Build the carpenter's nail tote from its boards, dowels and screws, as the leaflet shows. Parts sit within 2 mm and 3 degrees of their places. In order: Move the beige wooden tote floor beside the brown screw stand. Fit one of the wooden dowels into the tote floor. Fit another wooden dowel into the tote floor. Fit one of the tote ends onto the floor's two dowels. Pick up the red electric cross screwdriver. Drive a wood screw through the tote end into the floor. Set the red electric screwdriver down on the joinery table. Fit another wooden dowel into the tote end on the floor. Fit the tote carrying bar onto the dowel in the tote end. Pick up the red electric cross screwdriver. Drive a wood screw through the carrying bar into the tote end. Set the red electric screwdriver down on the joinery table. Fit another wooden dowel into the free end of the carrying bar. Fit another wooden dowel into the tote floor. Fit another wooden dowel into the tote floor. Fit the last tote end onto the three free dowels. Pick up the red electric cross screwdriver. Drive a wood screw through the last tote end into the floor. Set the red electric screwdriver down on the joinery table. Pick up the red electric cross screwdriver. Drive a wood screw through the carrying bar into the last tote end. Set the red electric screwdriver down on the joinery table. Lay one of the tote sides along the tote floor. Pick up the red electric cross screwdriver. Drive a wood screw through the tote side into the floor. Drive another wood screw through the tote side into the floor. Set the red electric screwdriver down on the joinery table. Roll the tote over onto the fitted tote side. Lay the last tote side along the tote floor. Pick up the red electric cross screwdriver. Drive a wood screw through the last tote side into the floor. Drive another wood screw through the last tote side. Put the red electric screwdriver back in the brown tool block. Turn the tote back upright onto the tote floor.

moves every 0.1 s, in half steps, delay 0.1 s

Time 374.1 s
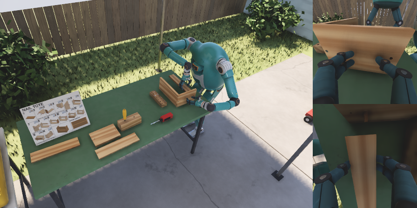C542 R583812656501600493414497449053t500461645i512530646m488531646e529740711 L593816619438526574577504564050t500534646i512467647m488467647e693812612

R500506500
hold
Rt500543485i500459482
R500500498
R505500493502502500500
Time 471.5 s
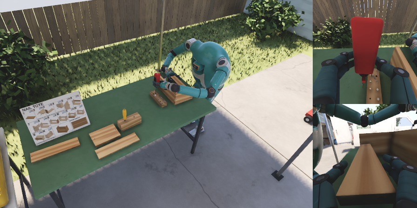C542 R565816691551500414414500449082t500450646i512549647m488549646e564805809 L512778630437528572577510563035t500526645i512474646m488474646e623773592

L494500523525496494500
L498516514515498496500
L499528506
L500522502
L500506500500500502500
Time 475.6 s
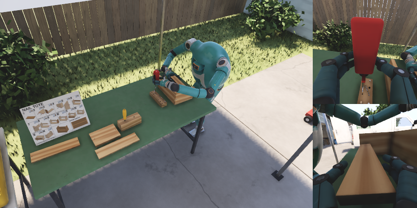C542 R565816690551500414414499449079t500451646i512547647m488547647e564805809 L511774633436521574576500565035t500526645i512474646m488474646e622774593

Ri500488500m500488500
Rt500507500i500488500m500488500
Rt500504500i500498500m500498500
Rt500513498i500492499m500493499
R500500500502500498500t500529491i500479494m500482495
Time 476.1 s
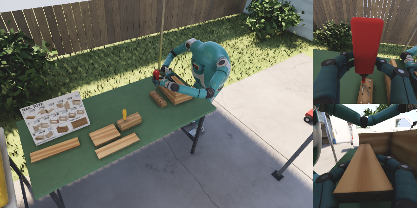C542 R564816690551500414414498449056t500462646i512536647m488533647e564805809 L511774633436521574576500565035t500526645i512474646m488474646e622774593

R500500500t500542482i500467489m500470490
R500500500503500496500i500464488m500476492
Rt500543481i500456484m500485496
R498498500503502496500t500540483m500499502
R498498500503502496500t500537485i500463489m500505504
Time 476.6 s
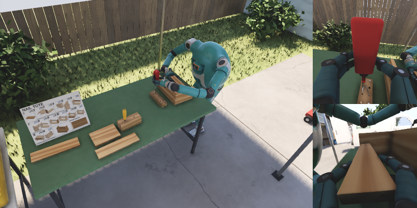C542 R564816691551500414414502449038t500468644i512537647m488509640e564805809 L511774633436521574576500565035t500526645i512474646m488474646e622774593

Rt500534487i500466491m500508504
Rt500531489i500468492m500508503
Rt500529490i500469492m500507502
Rt500527491i500470493
R498500498500502498500t500527492i500471493
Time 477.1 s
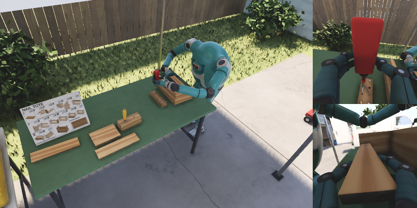C542 R564816691551500414414503449042t500468644i512538647m488517644e563805809 L511774633436521574576500565035t500526645i512474646m488474646e622774593

R500500498503502496500t500528491i500468492m500501500
R500498500i500464490
R500498500503502496500i500466490
R500498500503502494500i500468491
hold
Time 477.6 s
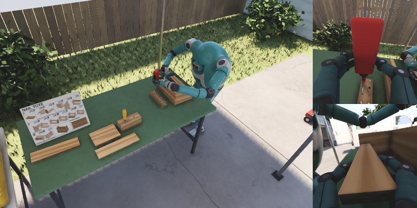C542 R564816691551500414414506449043t500468645i512538647m488517644e563804809 L511774633436521574576500565035t500526645i512474646m488474646e622774593

R500498500503502496500
hold
hold
hold
R500500500500502502500
R500500500499502504500
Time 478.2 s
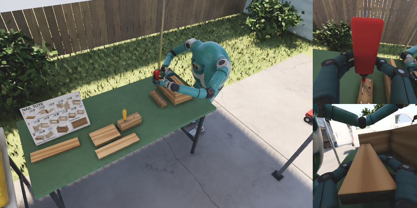C542 R564816691551500414414508449043t500468645i512538647m488517644e563804809 L511774633436521574576500565035t500526645i512474646m488474646e622774593

R500500500499502504500
R500500500497502504500
hold
hold
R498498500i500466491m500501501 L510496490489504506500
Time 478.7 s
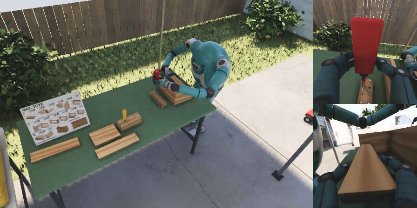C542 R564816691551499414414506449043t500468645i512538647m488517644e564805809 L511774633436521574576500565035t500526645i512474646m488474646e622774593

L518494477478510512500
L523490470471514517500
Ri500469492m500502501 L525490470471516517500
L527490470471516517500
L525492470471514517500e513476486
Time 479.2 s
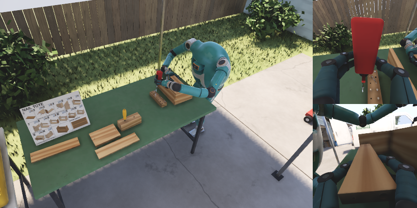C542 R564816691551500414414506449043t500468645i512538647m488518645e563805809 L518772626442531575581526553035t500526645i512474646m488474646e624770591

L525492472471514517500e513474486
Rt500527491 L525490472471514517500
L525492472471518515500
L525492470473520516500
L525492470475520516500
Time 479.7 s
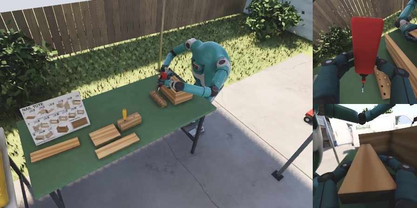C542 R564816690551500414414506449043t500468645i512538647m488518645e563805809 L524771618447543573581550530035t500526645i512474646m488474646e626764588

L525492470475520516500
L525490472473520516500
L525492474473520516500
L527494474473522516500
Rt500526492m500503501 L531496475475522516500
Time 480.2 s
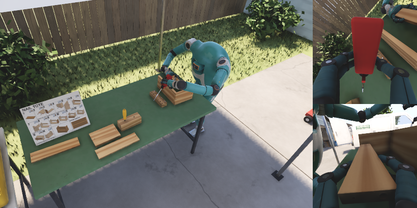C542 R564816690551500414414506449043t500468645i512538647m488518645e563805809 L532769611454554571576566499035t500526645i512474646m488474646e628760586

L535498475477522516500
L537502476477524514500
Rm500502500 L538502478477526514500
L542504481477526514500
L544506481477526514500
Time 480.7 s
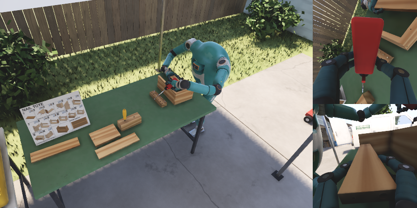C542 R564816690551499414414506449044t500468645i512538647m488519645e563805809 L542770605461563568562572468035t500526645i512474646m488474646e632758584

Rt500527491i500467490m500501500 L542506481479526515500e526490488
L541504483480526513500
L543506483478526512500
L542504481480528513500
L544506481482530511500
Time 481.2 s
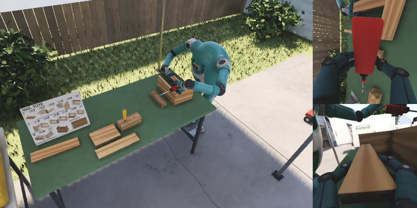C542 R564816690551500414414505449044t500468645i512538646m488519645e563805809 L554772600469572563541569441035t500526645i512474646m488474646e639756581

Rt500528491i500466490m500500501 L542506481482530511500
L541506483482530511500
L541506483484530511500
Ri500469492 L543508485484532511500
Rt500527491i500470492 L545510485482532511500
